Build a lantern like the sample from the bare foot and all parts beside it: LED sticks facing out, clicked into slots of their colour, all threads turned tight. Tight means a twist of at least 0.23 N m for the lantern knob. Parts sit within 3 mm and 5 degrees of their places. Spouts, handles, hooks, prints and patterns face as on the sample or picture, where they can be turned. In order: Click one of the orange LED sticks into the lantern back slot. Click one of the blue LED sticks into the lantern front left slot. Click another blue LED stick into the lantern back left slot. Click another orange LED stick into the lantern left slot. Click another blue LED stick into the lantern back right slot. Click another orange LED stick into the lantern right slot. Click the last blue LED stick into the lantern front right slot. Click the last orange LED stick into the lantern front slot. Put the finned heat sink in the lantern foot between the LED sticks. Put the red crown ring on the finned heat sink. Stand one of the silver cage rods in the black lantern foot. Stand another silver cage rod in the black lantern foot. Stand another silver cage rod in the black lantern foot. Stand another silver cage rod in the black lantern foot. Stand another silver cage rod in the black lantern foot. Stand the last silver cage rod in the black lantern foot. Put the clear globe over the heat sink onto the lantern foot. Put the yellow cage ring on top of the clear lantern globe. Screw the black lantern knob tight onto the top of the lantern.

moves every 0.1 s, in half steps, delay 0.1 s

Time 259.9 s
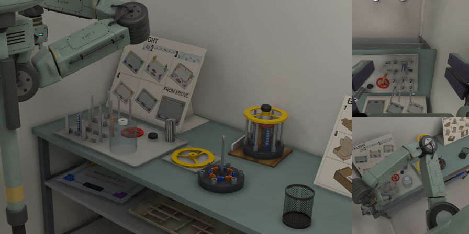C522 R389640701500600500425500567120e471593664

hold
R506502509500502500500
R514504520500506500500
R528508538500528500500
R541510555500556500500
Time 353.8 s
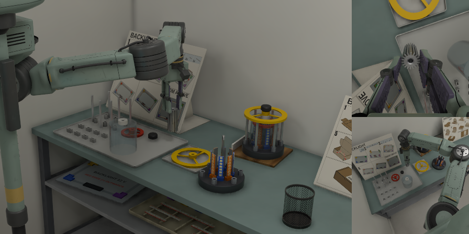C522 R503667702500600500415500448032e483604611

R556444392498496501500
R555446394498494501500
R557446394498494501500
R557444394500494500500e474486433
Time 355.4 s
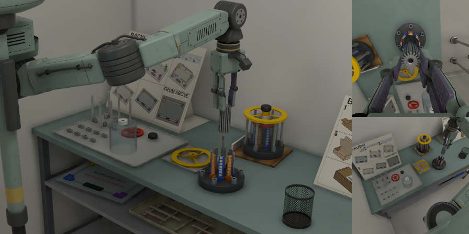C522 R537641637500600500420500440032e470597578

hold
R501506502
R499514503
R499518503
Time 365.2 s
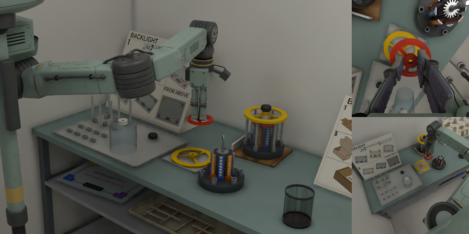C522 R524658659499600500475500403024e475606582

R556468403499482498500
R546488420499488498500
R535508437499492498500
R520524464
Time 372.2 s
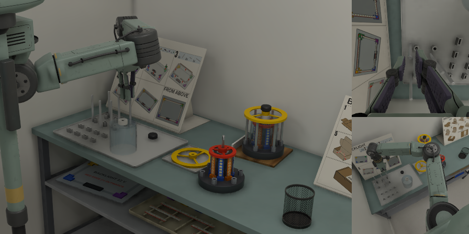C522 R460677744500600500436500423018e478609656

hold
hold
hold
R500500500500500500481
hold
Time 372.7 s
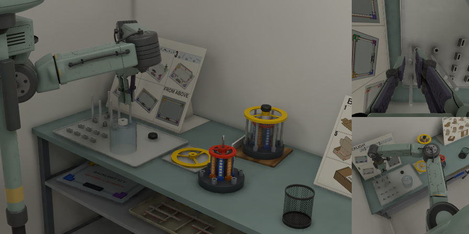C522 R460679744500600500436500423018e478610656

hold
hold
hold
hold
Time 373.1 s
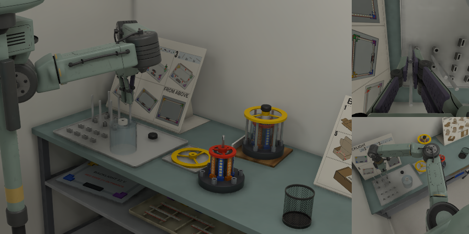C522 R460679744500600500436500423007e478610656

hold
hold
hold
hold
R500486500
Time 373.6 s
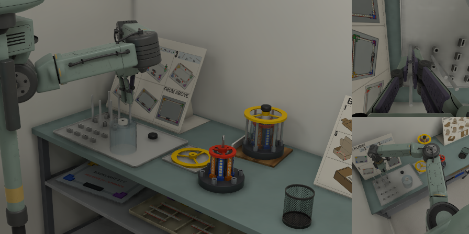C522 R460679744500600500436500423007e478610656

R501468497
R510446481
R521436460
R537440425
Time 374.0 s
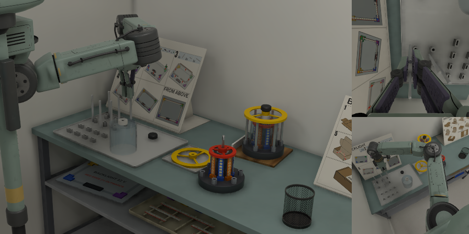C522 R463668739501600501436501423007e479605651

R550456397499502503500
R558468380
R559472378498502501500e513490375
R560472375e503490376
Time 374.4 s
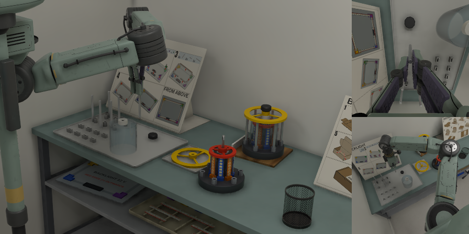C522 R475661715500600501435501424007e483600628

R560472375498502501500e494492376
R561472377e485492381
R557472379498502501500e479496386
R557472379e472496391
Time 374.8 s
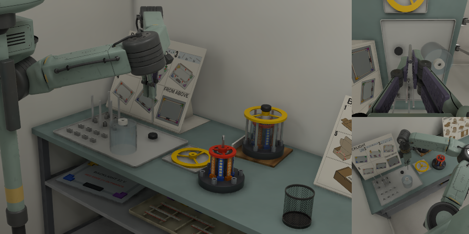C522 R487655689500600501434500425007e480599602

R557472379498502501500e466498397
R560472380498502501500e462502403
R560472380498502501500
R562470379
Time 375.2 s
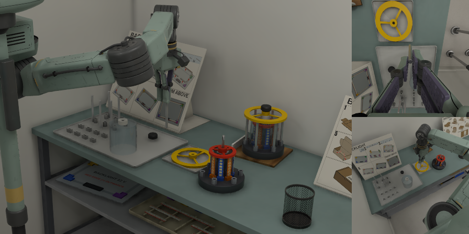C522 R497650668500600500433500426007e472599581

R565472380498502501500
R570474384
R578476388497504499500
R592480399
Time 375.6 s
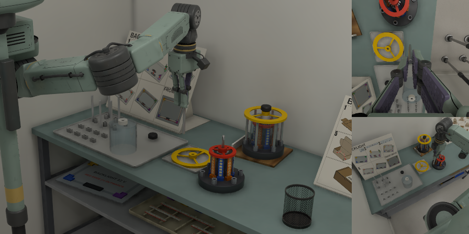C522 R511644644499600500432500427007e464599569

R605484411499502498500
R614494436
R615502453499502498500
R595518473
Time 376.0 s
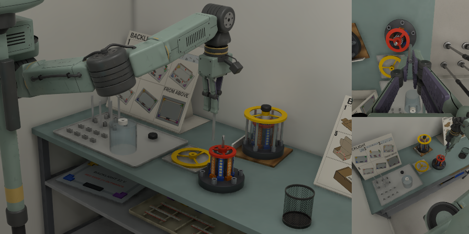C522 R533642629499600501431499428007e467600572

R573532482
R542536492
R519530499
R505518502
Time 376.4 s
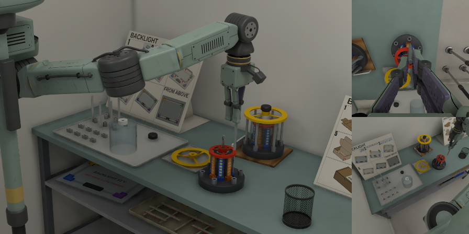C522 R543649626500600500431500428007e470603576

hold
hold
hold
R501510502
R501522502e504518499
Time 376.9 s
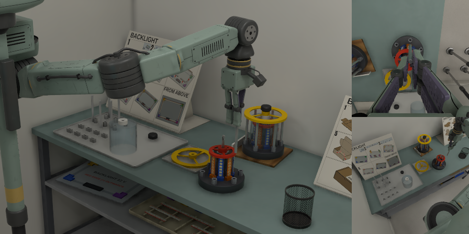C522 R543650626500600500431500428007e470604576

R501540502
R500554500
R500562500
R500564500
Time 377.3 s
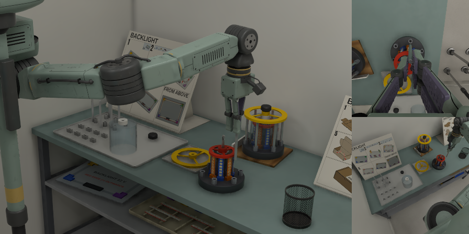C522 R544659627500600500431500428007e471610574

R500552500
R498542501
R498530501
R500524500
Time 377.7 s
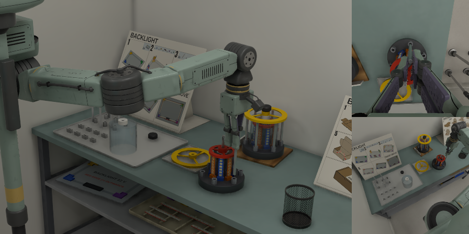C522 R543669627500600500431500428007e471614573

R502518499
R500518500
R500514500
R500512500
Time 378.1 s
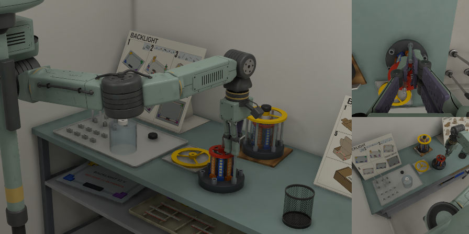C522 R543673627500600500431500428007e471616573

hold
hold
R500502500500500500510
R500502500500500500509
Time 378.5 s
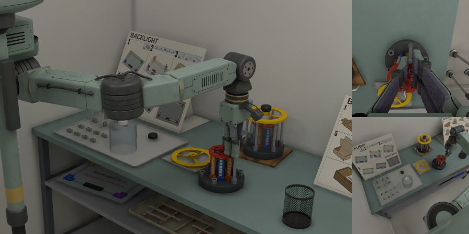C522 R543674627500600500431500428006e471616573

hold
hold
R500496500
R500486500
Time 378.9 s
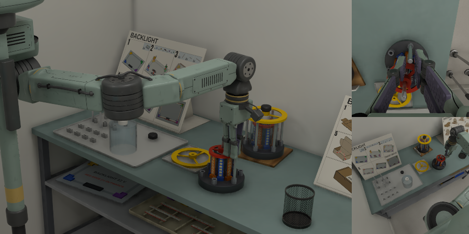C522 R543674627500600500431500428016e471616573

R498470501
R494442507
R485422517500498500500
R460426546500492500500
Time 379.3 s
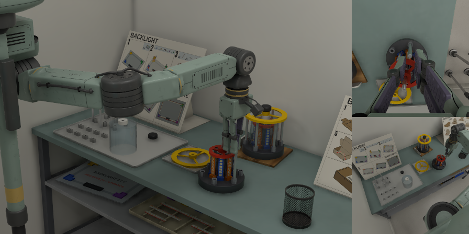C522 R542663628500600500431500428016e470611573

R433450576498488501500
R416480593498482501500
R408496601501474502500e510502515
R408506599501472502500
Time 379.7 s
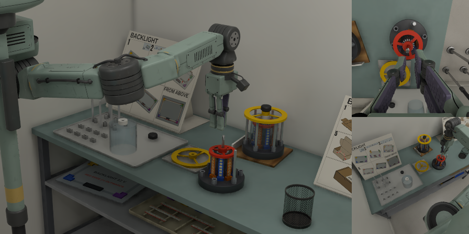C522 R529657643500600499439500421016e471607575

R410508598501472502503
R407506601501470502500
R408506601501470502500
R408506601501470502500
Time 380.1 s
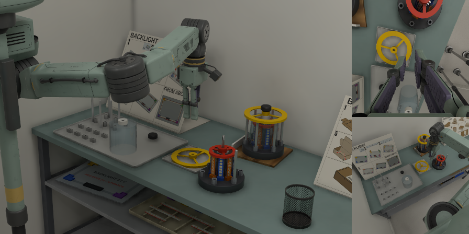C522 R510658663500600499456499410016e475606582

R408506601501472502500
R411506597503472501500e527504569
R408506601503472501500e527502580
R410506600501472502500e526502587
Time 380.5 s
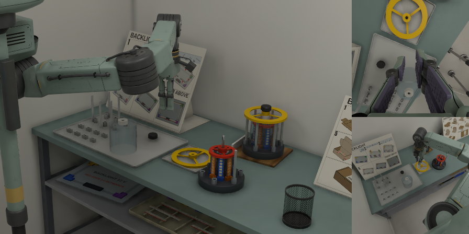C522 R489659686500600500477500403019e480606596

R408504601500472500500e522498594
R408506601500470500500
R411504597502472499500
R410504600503472501500
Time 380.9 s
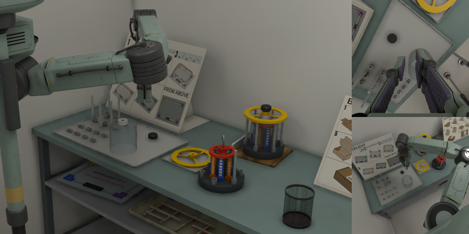C522 R471660706500600499498499400019e484605618

R410506598501472502500
R413506595501476502500
R420504587502482499500e485504603
R432502574502488499500
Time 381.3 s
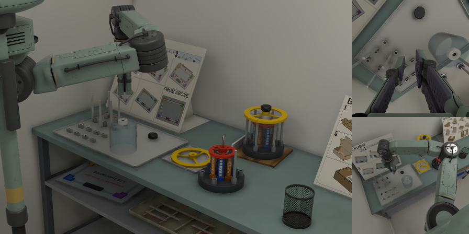C522 R455661723500600499513499401019e482605641

R444504561
R462502541501498502500
R476502527
R488500513
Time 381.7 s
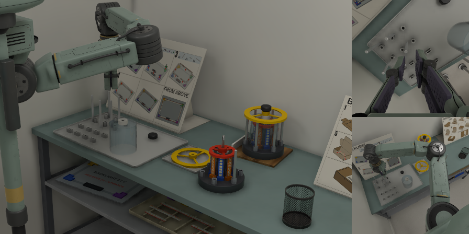C522 R444662735500600499518499402019e479605652

R495500504502500499500
hold
R502500499
hold
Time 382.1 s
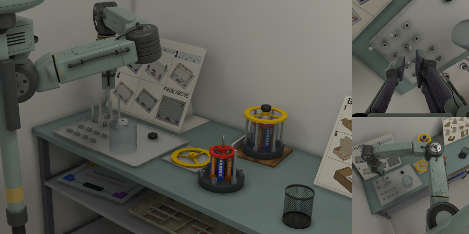C522 R443662736500600500518500402019e479605653

hold
R502512499
R502528499
R502550499
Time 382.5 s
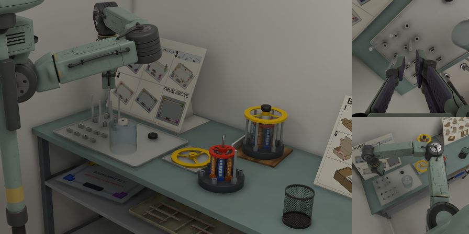C522 R444663736500600500518500402019e479606653

R500564500
R500562500
R500550500
R500532500
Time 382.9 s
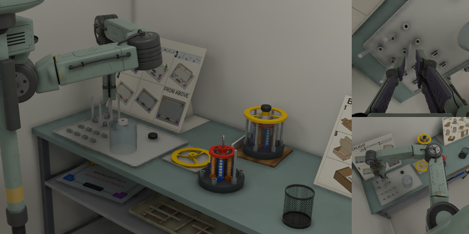C522 R444675736500600500518500402019e480612653

R500520500
R500508500
hold
hold
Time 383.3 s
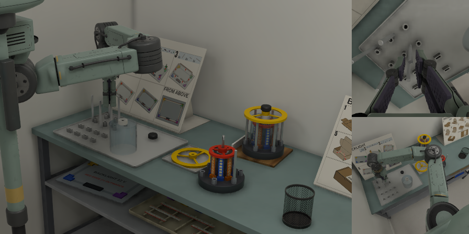C522 R444679736500600500518500402019e480613653

R500500500500500500481
hold
hold
hold
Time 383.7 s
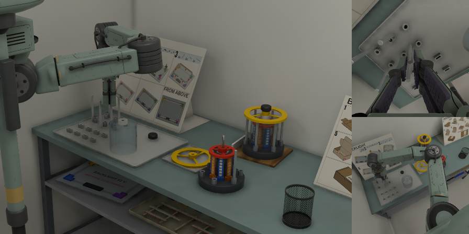C522 R444679736500600500518500402007e480613653

hold
hold
hold
hold
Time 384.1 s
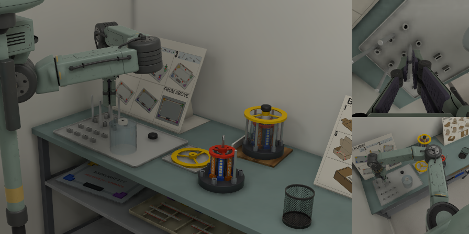C522 R444679736500600500518500402006e480613653

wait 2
R500486500
R503468497
R520446486
R541436469e511478457
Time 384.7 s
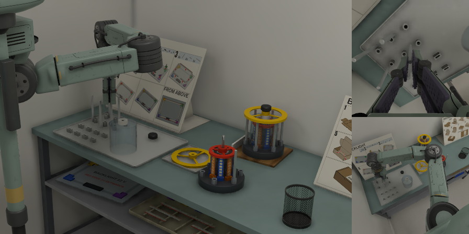C522 R445673735500600500518500402006e480610651

R571448444498498501500
R595464426
R609476416500496500500
R612478413500496500500
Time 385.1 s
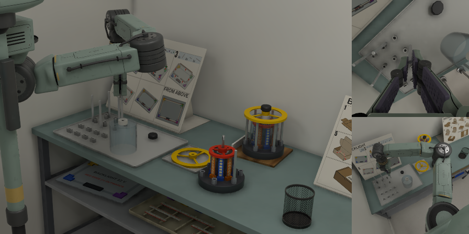C522 R460665723500600500519500402006e484607633

R610478414
R612478413497496499500
R612478413e495504412
R610480414498496501500
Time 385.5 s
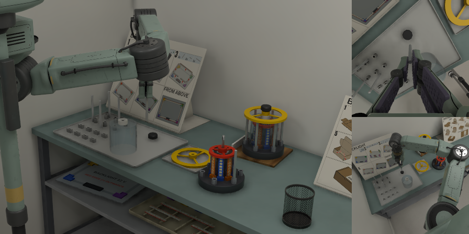C522 R483660706500600500522500402006e484607613

R610480414500496500500
R610478414
R610478414499496498500
R610478414
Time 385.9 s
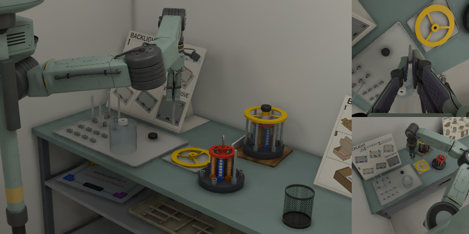C522 R505656688499600501524501403006e482607600

R609480412497496499500
R606480409499496498500
R599484403499496498500
R595486396499496498500
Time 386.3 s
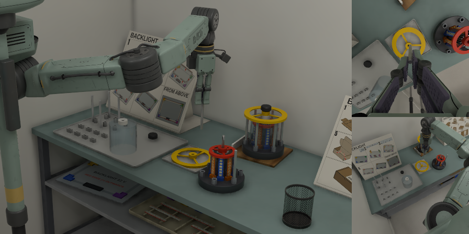C522 R530652667499600500527500404006e479606593

R585490398
R576492397499498498500
R559494410
R545496424
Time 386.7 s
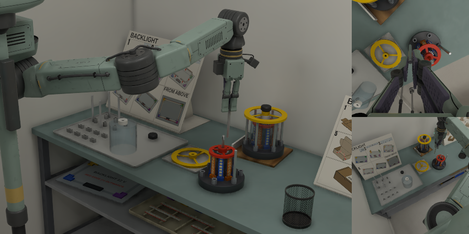C522 R544650648499600500529500404006e477605589

R530498450
R519500467
R509500484
hold
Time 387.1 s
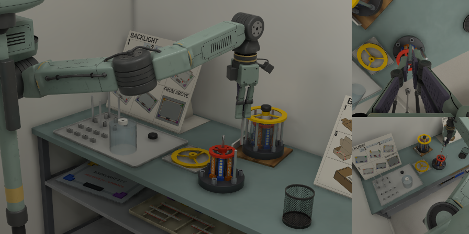C522 R550650638500600500529500404006e477605587

hold
hold
hold
R498510501
R496522501
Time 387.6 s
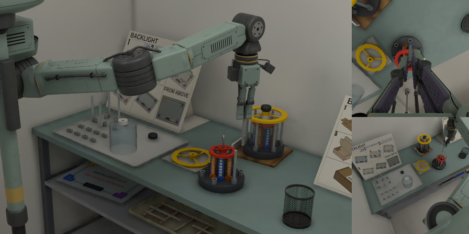C522 R549651638500600500529500404006e477606587

R497540499
R500554500e503536492
R500564500
R500562500500498500500
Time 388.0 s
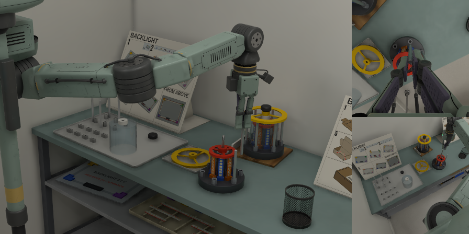C522 R549660638500600500529500404006e477612585

R499554498
R500542500
R500530500
R500524500
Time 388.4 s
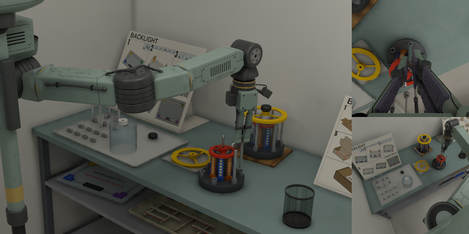C522 R549670638500600500530500404006e477616584

R500518500
R500518500
R500514500
R500510500
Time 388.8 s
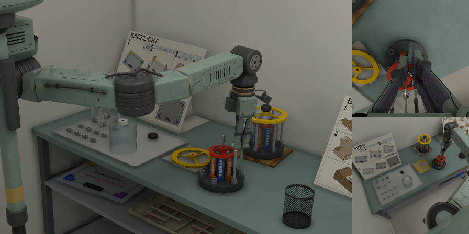C522 R549673638500600500530500404006e477618584

R500506500
hold
R500502500
hold
R500502500500500500510
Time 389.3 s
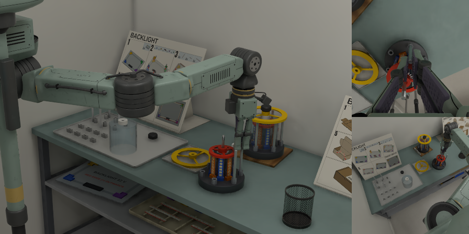C522 R549674638500600500529500404006e477618584

R500502500500500500509
hold
hold
R500498500
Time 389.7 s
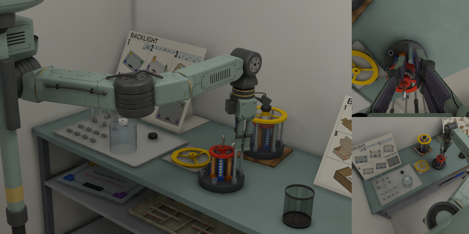C522 R549674638500600500529500404016e477618584

R500486500
R498470501
R491446510
R479432523
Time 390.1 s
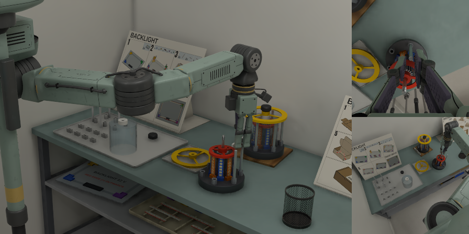C522 R548668638500600500529500404016e477616584

R453442555
R426470581
R413492596501498502500
R411498597501496502500
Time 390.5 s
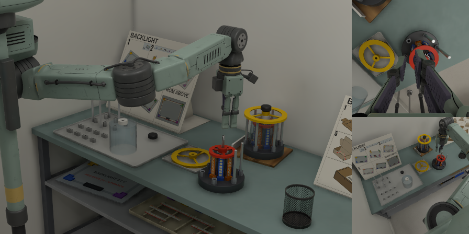C522 R535660653500600500530500405016e477611585

R410502598501496502500
R410502598501496502503
R408502601500496500500
R410502600500496500500e518502551
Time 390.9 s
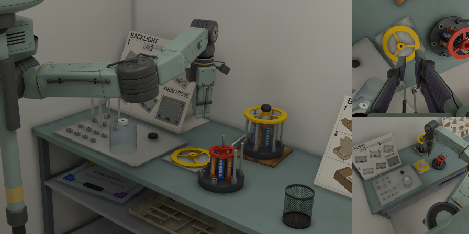C522 R517660673500600500533499406019e479610592

R410504600
R410504600501496502500
R411502597
R410502598503496501500
